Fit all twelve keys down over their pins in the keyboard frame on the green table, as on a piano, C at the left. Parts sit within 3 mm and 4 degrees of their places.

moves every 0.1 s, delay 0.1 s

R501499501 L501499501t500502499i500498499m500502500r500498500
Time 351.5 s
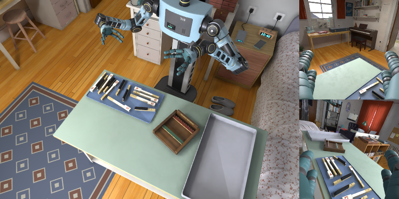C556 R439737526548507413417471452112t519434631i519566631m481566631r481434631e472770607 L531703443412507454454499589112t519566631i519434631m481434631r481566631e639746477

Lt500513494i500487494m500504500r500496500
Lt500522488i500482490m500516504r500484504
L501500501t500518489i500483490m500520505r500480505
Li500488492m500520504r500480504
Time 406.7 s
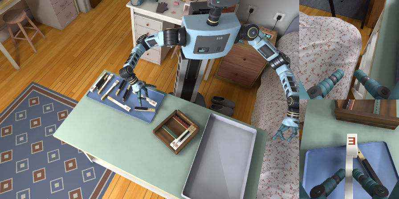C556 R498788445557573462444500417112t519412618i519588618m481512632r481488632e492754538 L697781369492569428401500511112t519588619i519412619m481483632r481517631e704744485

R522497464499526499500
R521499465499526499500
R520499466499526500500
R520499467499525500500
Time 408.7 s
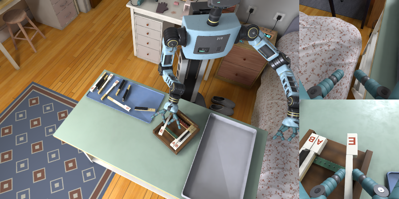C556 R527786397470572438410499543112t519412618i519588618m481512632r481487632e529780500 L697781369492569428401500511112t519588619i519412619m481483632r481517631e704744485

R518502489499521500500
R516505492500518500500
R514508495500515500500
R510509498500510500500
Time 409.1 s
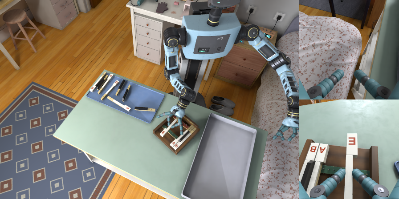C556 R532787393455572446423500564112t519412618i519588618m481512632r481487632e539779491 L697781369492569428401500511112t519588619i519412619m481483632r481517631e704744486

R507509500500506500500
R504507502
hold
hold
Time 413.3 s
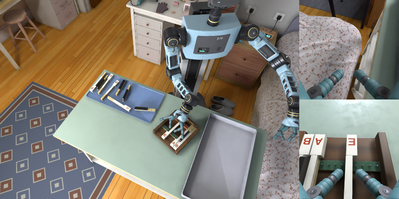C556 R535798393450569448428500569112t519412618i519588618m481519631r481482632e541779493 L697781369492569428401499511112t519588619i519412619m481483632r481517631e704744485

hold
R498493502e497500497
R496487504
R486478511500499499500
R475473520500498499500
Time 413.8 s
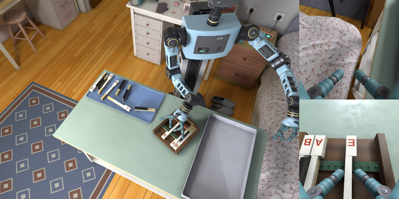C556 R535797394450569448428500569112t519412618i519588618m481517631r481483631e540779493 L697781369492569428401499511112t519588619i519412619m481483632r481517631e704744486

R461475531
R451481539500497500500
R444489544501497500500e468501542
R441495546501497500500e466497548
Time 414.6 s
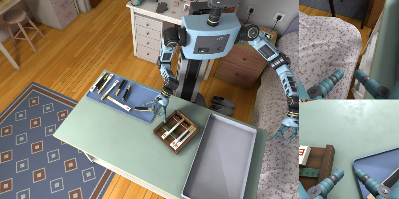C556 R506788416455570445424501565112t519412618i519588618m481517631r481483631e525778517 L697781369492569428401499511112t519588619i519412619m481483632r481517631e704744485

R437499539500497500500e477477545
R436499538500497500500e480475543
R439499542e485471544
R443499547500498501500
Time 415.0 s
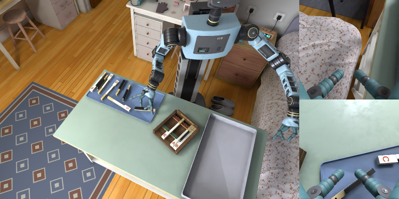C556 R486788429457571444421501561112t519412618i519588618m481517631r481483631e517771533 L697781369492569428401499511112t519588619i519412619m481483632r481517631e704744485

R447499552501498501500
R448499553501497500500e503467540
R447499551501497500500e510478528
R444500549500497500500e514491514
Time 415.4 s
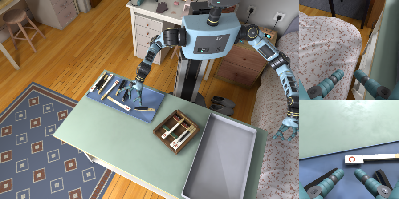C556 R468788444459571443419500559112t519412618i519588618m481517631r481483631e514760547 L697781369492569428401499511112t519588619i519412619m481483632r481517631e704744485

R442500547500498500500e514502503
R442500547500498500500e506503499
R442501546500498500500e499503496
R444505546500497501500e492502495
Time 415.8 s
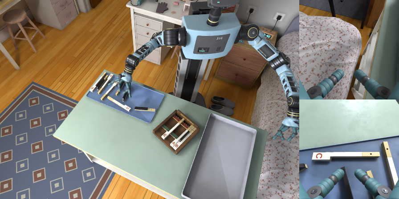C556 R450788459461572442417500556112t519412618i519588618m481517631r481483631e518758551 L697781369492569428401499511112t519588619i519412619m481483632r481517631e704744485

R450510540e489501495
R459515533500498501500e488500496
R473517522
R485517513
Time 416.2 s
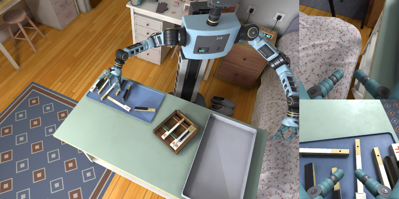C556 R432790473463571441415500553112t519412618i519588618m481517631r481483631e515758550 L697781369492569428401500511112t519588619i519412619m481483632r481517631e703744485

R494512506501500500500
R498506503
hold
hold
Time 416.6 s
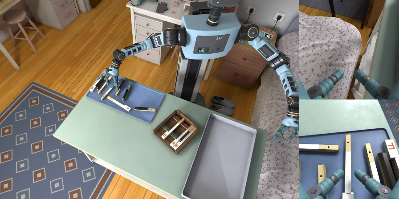C556 R429795476463572441415500552112t519412618i519588618m481517631r481483631e513758549 L697781369492569428401500511112t519588619i519412619m481483632r481517631e704744485

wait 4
R501500500
hold
hold
hold
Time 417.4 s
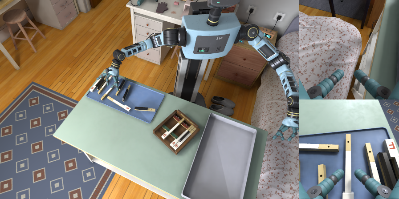C556 R429795476463572441415500553112t519412618i519588618m481517631r481483631e514758549 L697781369492569428401500511112t519588619i519412619m481483632r481517631e704744485

R500505501
R501510501
R501515501
R501518501
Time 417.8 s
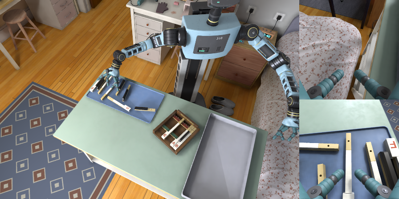C556 R429796476463572441415500553112t519412618i519588618m481517631r481483631e514758549 L697781369492569428401500511112t519588619i519412619m481483632r481517631e704744485

R501517501
R501515501
R501511501
R500508501
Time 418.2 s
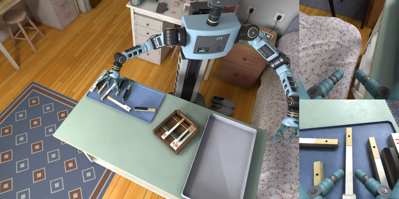C556 R429802476463572441415500553112t519412618i519588618m481517631r481483631e515760547 L697781369492569428401500511112t519588619i519412619m481483632r481517631e704744485

hold
hold
hold
hold
Rm500488498r500512498
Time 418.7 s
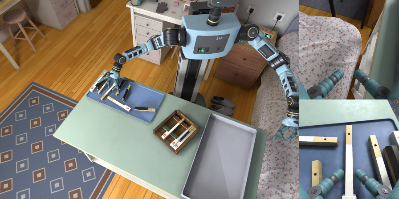C556 R429803476463572441415500553112t519412618i519588618m481517631r481483631e515760547 L697781369492569428401500511112t519588619i519412619m481483632r481517631e704744485

hold
Rr500510498
Rm500486495r500514495
Rm500485495r500515494
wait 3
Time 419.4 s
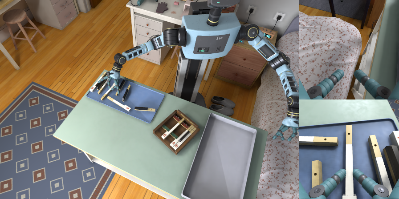C556 R429803476463572441415500553112t519412618i519588618m481512632r481488632e515760547 L697781369492569428401500511112t519588619i519412619m481483632r481517631e704744485

hold
R500494500
R500487500
R502472499500499500500
R505460497500496500500
R513458491500489500500
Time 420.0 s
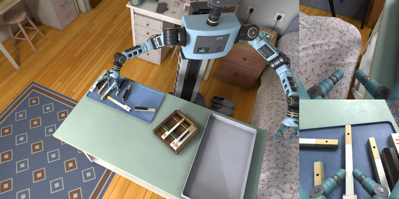C556 R429800475463572441415500553112t519412618i519588618m481512632r481488632e515760548 L697781369492569428401500511112t519588619i519412619m481483632r481517631e704744485

R521463484500482500500e492493504
R527475479499477500500e494501497
R529486477499475500500e494503494
R530494476499475500500
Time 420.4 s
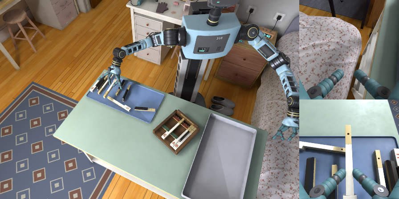C556 R435788471473572436408500539112t519412618i519588618m481512632r481488632e512757549 L697781369492569428401500511112t519588619i519412619m481483632r481517631e704744485

R530498476500475500500
R530499477500475500500
R530500477500475500500
R530499477500475499500
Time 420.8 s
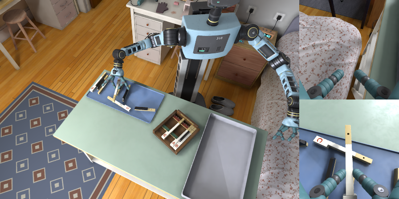C556 R446786463491572431401499512112t519412618i519588618m481512632r481488632e510757548 L697781369492569428401500511112t519588619i519412619m481483632r481517631e703744485

R530500477500474499500
R530499477500474499500
R530500478499475500500
R530499478499475500500
